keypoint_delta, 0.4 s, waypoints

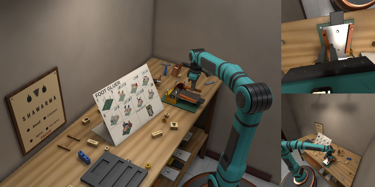R 343 1012 1479, 0 100 0, -43 0 -90, 12. Base. Camera 1110, 1 58 81, 100 -2 0

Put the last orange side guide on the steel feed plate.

R501509498495500490505500512 B500500500
